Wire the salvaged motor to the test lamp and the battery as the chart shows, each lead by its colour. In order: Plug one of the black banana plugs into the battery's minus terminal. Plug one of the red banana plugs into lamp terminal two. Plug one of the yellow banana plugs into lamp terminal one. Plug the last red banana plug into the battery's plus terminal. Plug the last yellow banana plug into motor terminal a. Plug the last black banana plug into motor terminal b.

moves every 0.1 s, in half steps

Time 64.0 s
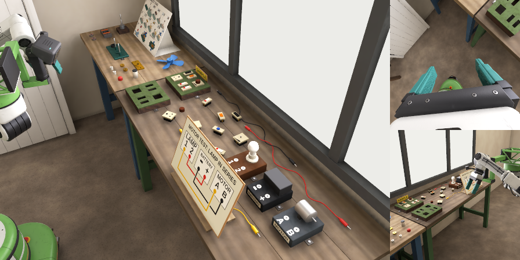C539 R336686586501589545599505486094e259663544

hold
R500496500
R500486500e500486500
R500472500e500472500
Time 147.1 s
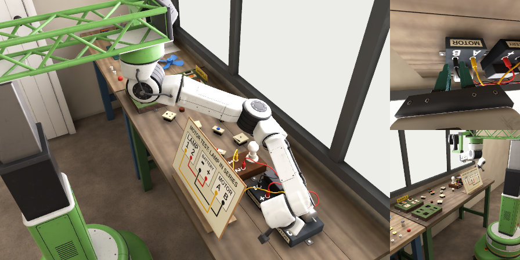C539 R578740414542584534433503574024e548672475

R453396455467506507500e513468534
R456394450457508509540e512474546
R464404455457506509540e509482541
R471416461464506506540
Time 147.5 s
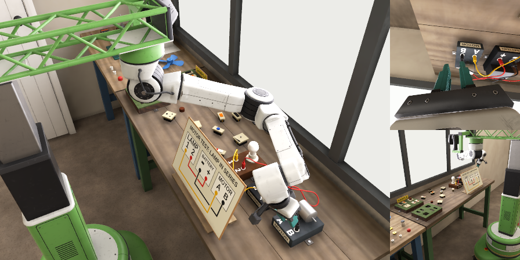C539 R569719405538592508436520574024e551666483

R478438472476506503540
R484458481486504503540
R490478490494502501533
hold
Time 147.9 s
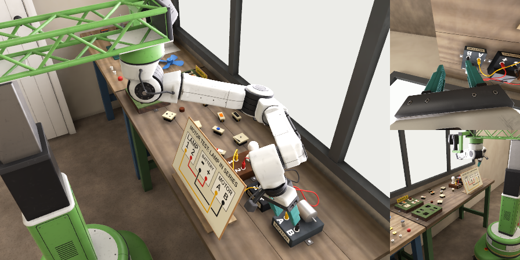C539 R565709400536593496438527574055e551664485

hold
hold
hold
hold
R500500498
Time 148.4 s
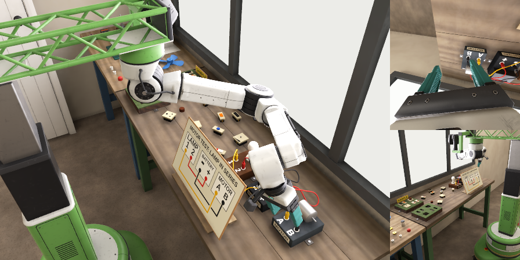C539 R565709400536593496438528574070e551664485

hold
hold
hold
hold
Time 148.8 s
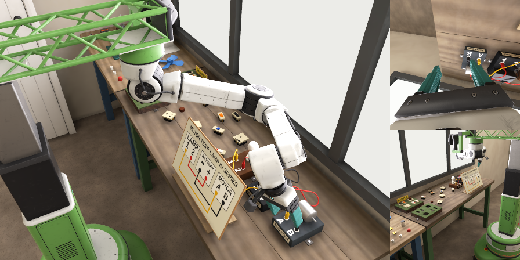C539 R565709400536593496438528574070e551664485

hold
hold
hold
hold
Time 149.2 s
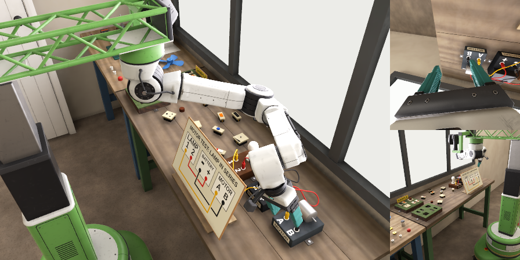C539 R565709400536593496438528574070e551664485

done
